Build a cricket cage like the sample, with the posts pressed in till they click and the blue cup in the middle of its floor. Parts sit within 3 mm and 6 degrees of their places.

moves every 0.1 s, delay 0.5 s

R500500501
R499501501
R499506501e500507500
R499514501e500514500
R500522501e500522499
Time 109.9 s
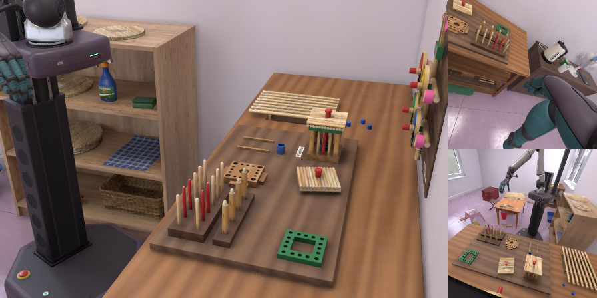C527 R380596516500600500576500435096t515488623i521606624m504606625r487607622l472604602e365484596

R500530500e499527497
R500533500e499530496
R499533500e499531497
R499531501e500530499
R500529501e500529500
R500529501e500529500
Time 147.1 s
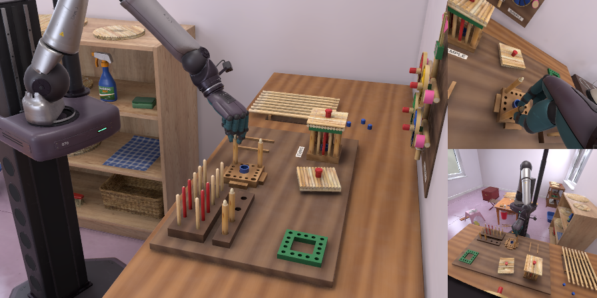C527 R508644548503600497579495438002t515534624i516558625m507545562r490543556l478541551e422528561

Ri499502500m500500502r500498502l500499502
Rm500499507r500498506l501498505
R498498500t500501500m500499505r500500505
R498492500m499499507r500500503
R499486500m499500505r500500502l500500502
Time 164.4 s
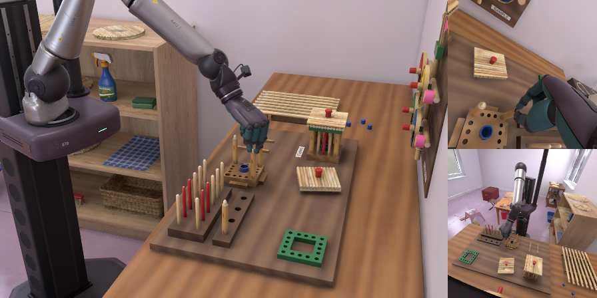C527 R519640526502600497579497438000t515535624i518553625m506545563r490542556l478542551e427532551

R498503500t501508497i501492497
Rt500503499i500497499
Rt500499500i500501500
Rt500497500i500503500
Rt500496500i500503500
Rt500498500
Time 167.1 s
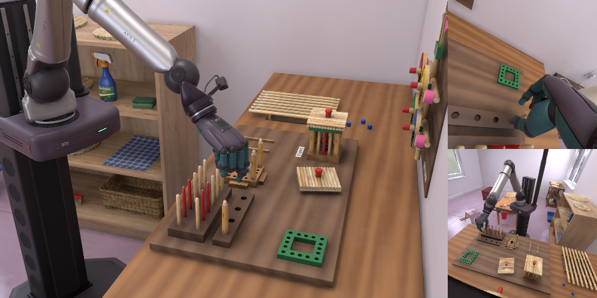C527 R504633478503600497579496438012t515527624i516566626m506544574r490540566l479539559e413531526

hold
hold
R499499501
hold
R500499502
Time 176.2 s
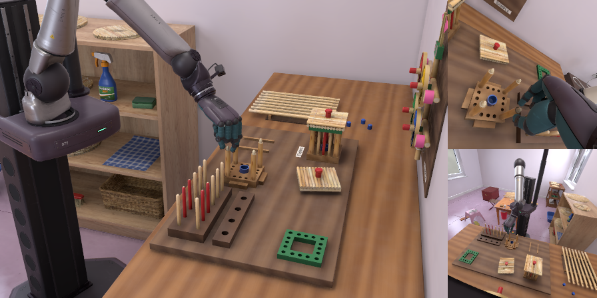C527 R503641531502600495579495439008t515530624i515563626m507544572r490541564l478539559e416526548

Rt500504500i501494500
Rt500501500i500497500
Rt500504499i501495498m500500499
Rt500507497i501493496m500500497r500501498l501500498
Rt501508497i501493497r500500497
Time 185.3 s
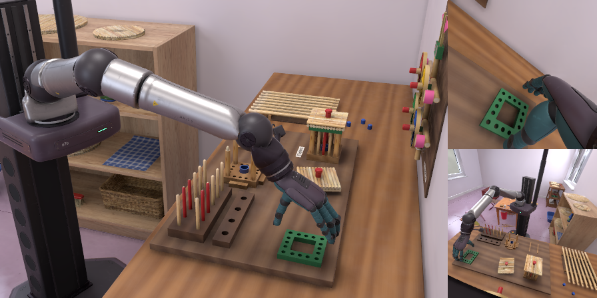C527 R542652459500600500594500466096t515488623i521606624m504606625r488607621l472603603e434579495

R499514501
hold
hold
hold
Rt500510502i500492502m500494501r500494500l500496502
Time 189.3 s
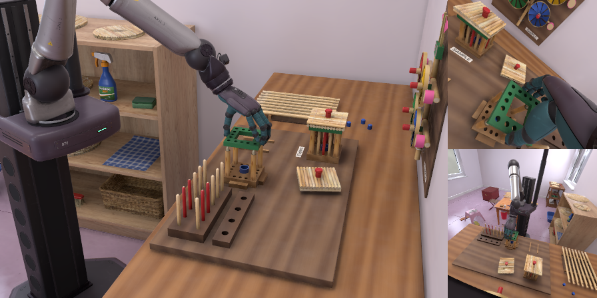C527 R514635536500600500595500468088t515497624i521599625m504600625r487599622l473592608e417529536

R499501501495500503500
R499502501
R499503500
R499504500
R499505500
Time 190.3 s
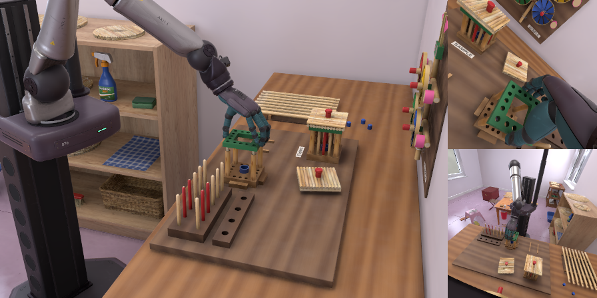C527 R514637537497600496595501469088t515497624i521599625m504600625r488600621l473593608e419530538

hold
hold
hold
Rt500509501i500495501m500497501
Rt500503500i500498500m500499500r500499500l500501500
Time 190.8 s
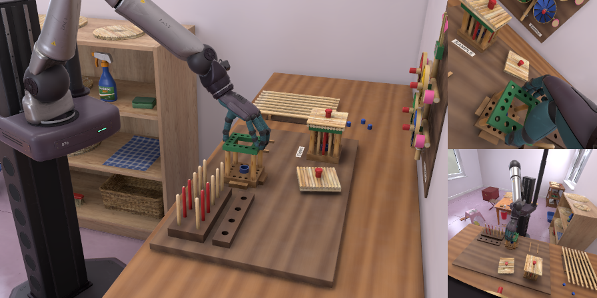C527 R514640537497600496595501469088t516496624i521599626m504600625r488599621l472593608e420530538

Rt500499500i500501500m500501500r500501500
Rt500497500i500503500m500504500r500504500l500503499
Rt500496500i500504499m500505500l500504498
Rt500494499i500504499m500506500r500506500l500510495
Rr500505500l500508496
Rl499507496
R498498500t499499500
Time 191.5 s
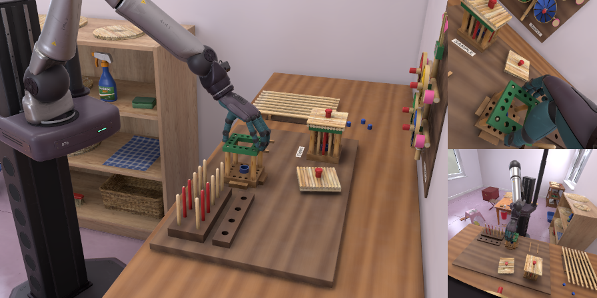C527 R514640537497600496595501469090t516495624i521600626m504600625r488599621l472594608e421530538

R498493500
R498487500
R499480500
R499478500
R499482500
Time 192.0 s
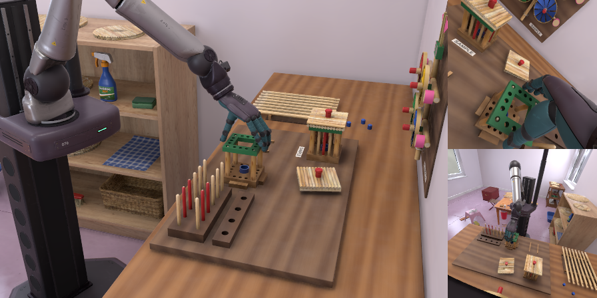C527 R514640537497600496595501469096t516488623i521604625m504607625r488607621l472603603e421530538

hold
hold
hold
hold
hold
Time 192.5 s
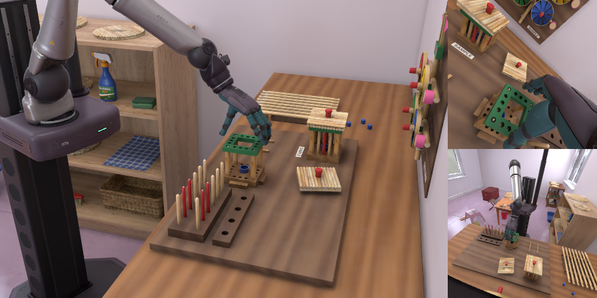C527 R514635537497600496595501469096t515488623i521604625m504607625r488607621l472601604e418529538

Ri499501499m500493500r500498501
Ri497501499m500470495r500478501l500497502
Ri495502499m501446475r501446486l503465504
Rm502450459r502441460l507441485
Ri497503499m502472458r502461447l506447457
Rm501491475r502488461l505477454
hold
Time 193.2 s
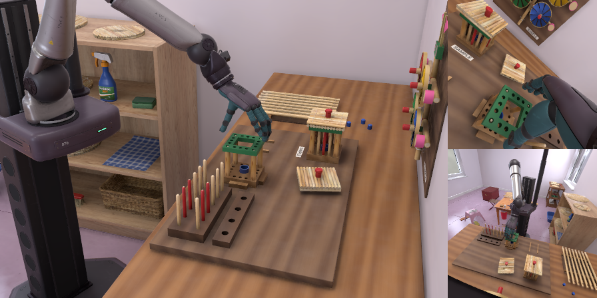C527 R514633537497600496595501469096t515488623i521604625m504605625r488607622l472601604e416529538

Rm500499497l500501494
Rl500500498
hold
hold
R497499498t500510501i500491501
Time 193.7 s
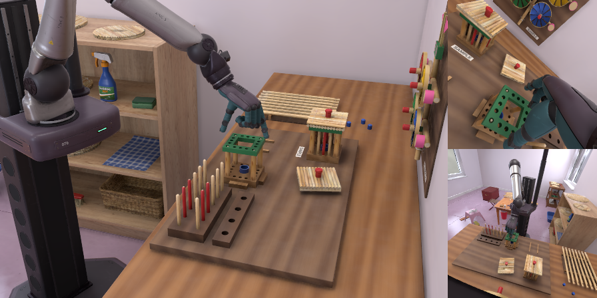C527 R514633537497600496595501469071t515488623i515605624m506544578r490540570l479537569e416529538

R495499495500500499500t500516501i500484501
R494499492500499499500t500515501i500485501
R493499489500499498500t500512500i500487500
R492499488t500513500i500487500
R491499487500499498500t500513500i500488500
R489499485500498498500t500511500i500488500e490499492
R489499484t500509500i500488500
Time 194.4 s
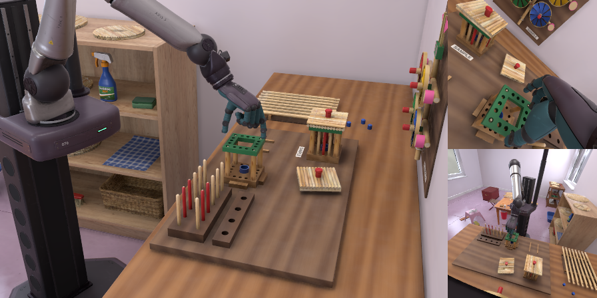C527 R514633537497600496595501469062t515494624i515599625m506543575r490540566l479539560e416528538

R489499483500498498500t500509500i500488500
R489499483501498498500t500509500i500495500
R489499483501498498500t500509500i500495500
R488499483501498498500t500503499i500494499m500500499l500501499
R488500482500498498500t500503500i500497500
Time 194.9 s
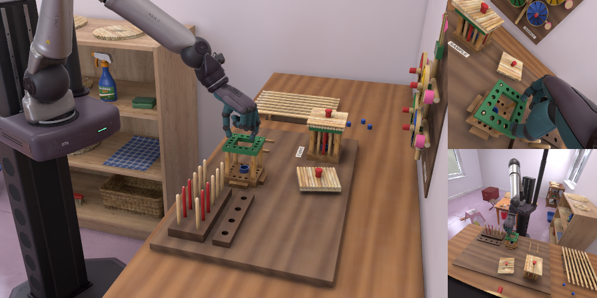C527 R511633532500600496595499470026t515517624i515575625m506543575r490540566l479539560e413528537

R488500483500498498500t500503499i500497499
R489499483500498498500t500502500i500501500
R489499483500499498500
R488500482500499498500
R488501483501498498500
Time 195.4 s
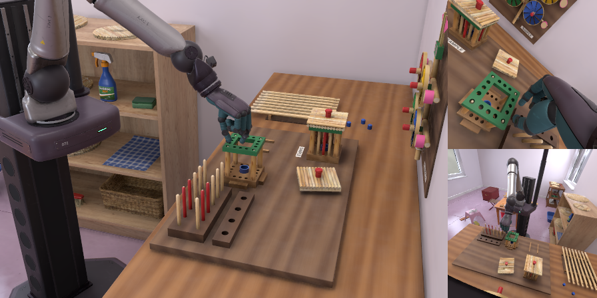C527 R507633526502600497596497473008t515530624i515562625m506543574r490540566l479539560e409527533

R489501484501498498500
R490501484501498498500
R491502486
R492502488500499498500
R493504490
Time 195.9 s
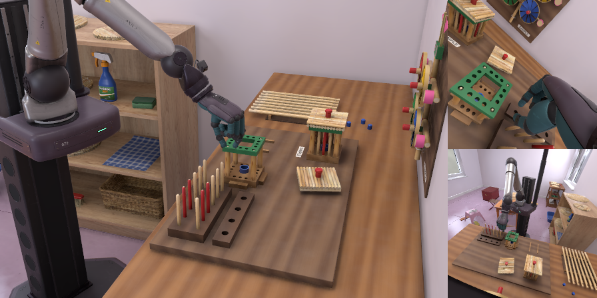C527 R503633519505600497597495475005t515532624i516561625m506543574r490540566l478539559e405527531

R494505493500499498500
R496506495
R497505497
R498503499
hold
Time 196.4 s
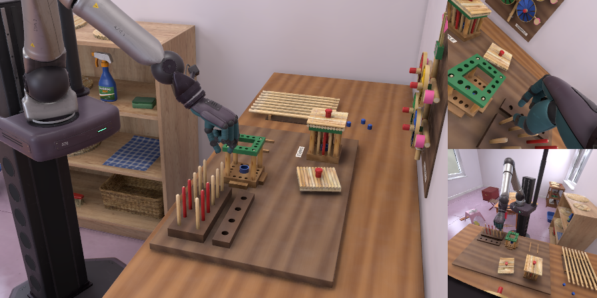C527 R500634513507600498597493477006t515532624i516561625m506543574r490540566l478539559e401528526

hold
hold
R499506500
R499511500
R499516500
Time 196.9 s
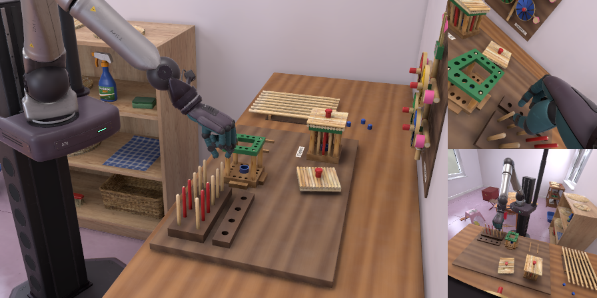C527 R499636512509600498597491477006t515532624i516561625m506543574r490540566l478539559e401528525

R499515500
R499511500
hold
hold
hold
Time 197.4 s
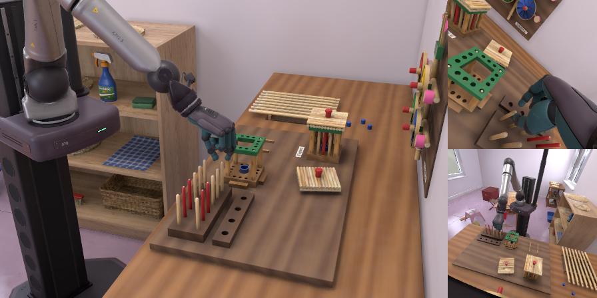C527 R499638512509600498597491478006t515532624i516561625m506543574r490540566l478539559e403528526

hold
Rt500504500i500497500
hold
Rt500504500i500496500
Rt500504500i500496500
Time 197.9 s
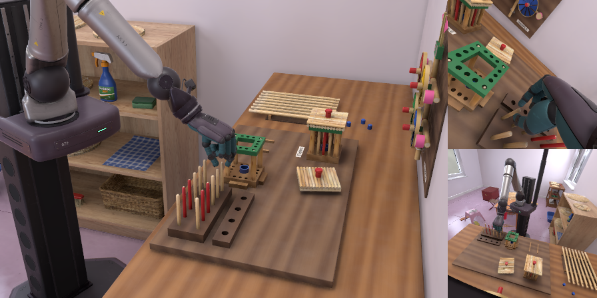C527 R499642511509600498597491478006t515532624i516561625m506543574r490540566l478539559e407528528

Rt500504500i500496500
Rt500501500i500498500
Rt501503499i501496499r500500499
Rt501506497i501493497m500500497r500500497l501500497
R499498500
R499487500t500508498i501493498m500500497r500500497
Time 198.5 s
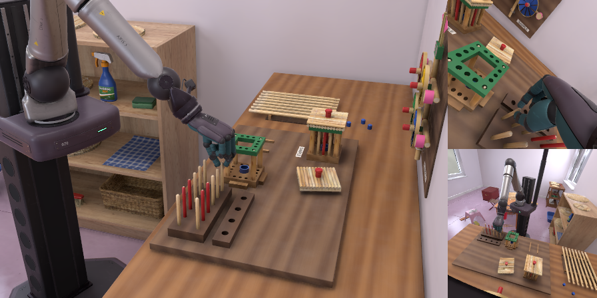C527 R499642512509600498597491478000t515536624i516558625m506543574r490540566l478539559e407528528

R499473501m500500497r500500497l500500498
R500454501m500500497l500500498
R501441503m500500497r499500497l500500498
R506433507e460499487
R512432513m500500497r500501498l500501498e472498495
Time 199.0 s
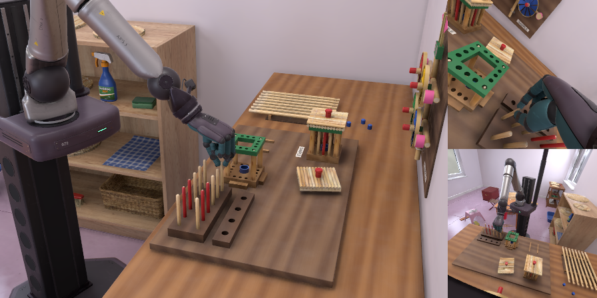C527 R499642512509600498597491478000t515537624i516555625m506543571r491540563l479539557e407528528

R523441522
R534453531
R543471540t501507498m500501499r499501499l500501499
R547487543
R540501537
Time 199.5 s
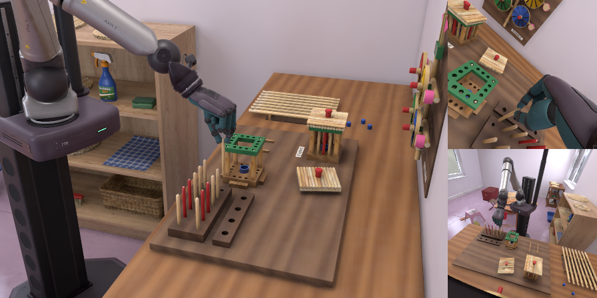C527 R500623512509600497597491477000t515537624i516556626m506543567r490540559l479540554e394528523

R530509528500500500500
R517509517
hold
R502502503
hold
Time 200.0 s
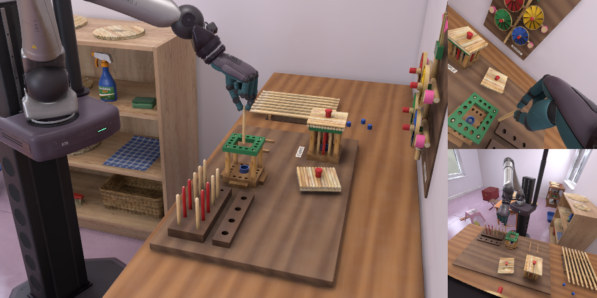C527 R514609525508600498597491478000t515537624i516556626m506544565r490542558l478541552e398528525

hold
hold
R499503501
R498507501500500499500
R498510501
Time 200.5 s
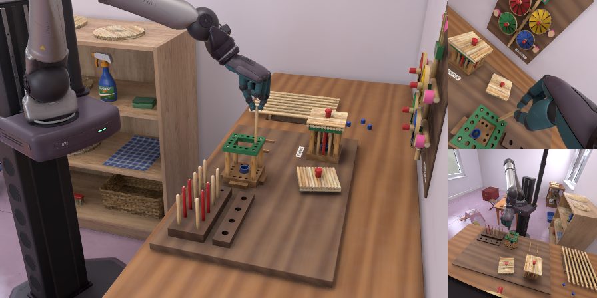C527 R521612530508600498597491478000t515537624i516556626m506545565r490542558l478541552e407529526

R498509500
hold
hold
hold
hold
hold
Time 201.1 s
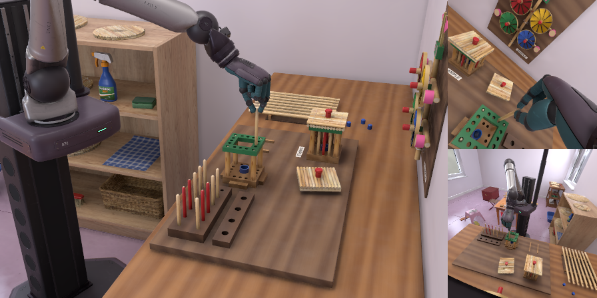C527 R521614531509600498597491478000t515537624i516556626m506545565r490542558l478541552e408529527

R498512499e505503497
R498526498e511505498
R498544498e521508501
R499554499e528509506
R499552500e528508510
R498542501e525507511
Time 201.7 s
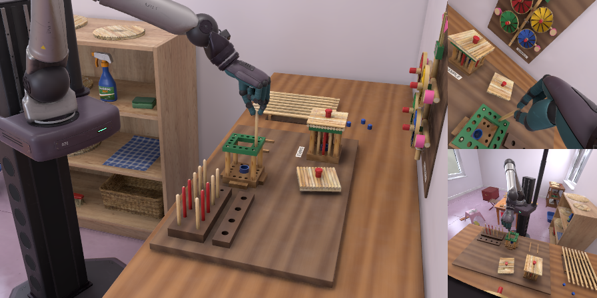C527 R521616531509600498597491478000t515537624i516556626m506545565r490542558l478541552e408529527

R498527500
hold
R498505500
hold
hold
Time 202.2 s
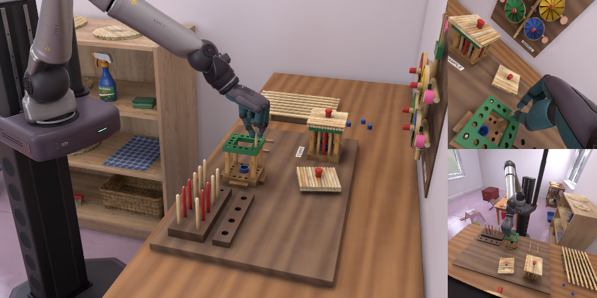C527 R521632530509600498597491477000t515537624i516556626m506545565r490542558l478541552e415532527

hold
Rt501505498i501495498
Rt500502500i500498500
Rt500499500i500501500
Rt500496500i500503500
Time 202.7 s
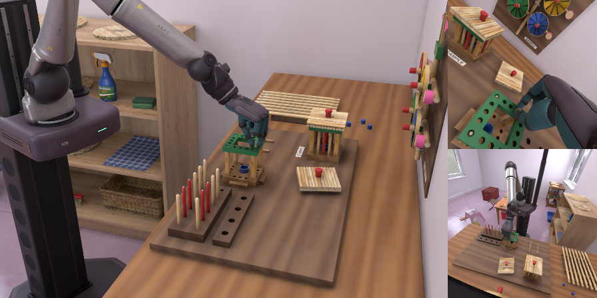C527 R521637530509600498597491478000t515538624i516556626m506545565r490542558l478541552e419533530

Rt500494500i499504499
Rt500494500i499505499m500499503r500500502l500499502
Rt500493501i499503500m500499505l501497503
Rt500494501m500501504r500499506l501498504
R499498500m500501504
R499493499t500501500m500500502r500499505
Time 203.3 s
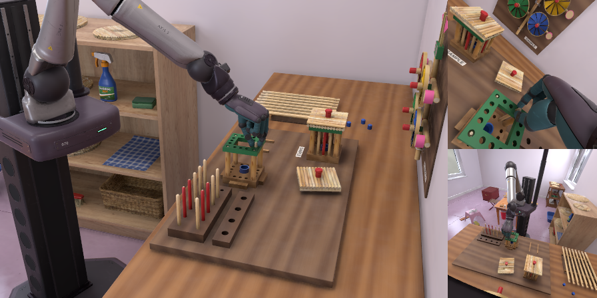C527 R521637530509600498597491477000t515537624i516558626m506545565r490542558l478541552e419533530

R498487499m500500502r500500502l500500502
R493481497m500500502r500500502
R485479494t500501500l500500502
R470482487t500501500m500500502
R456487480
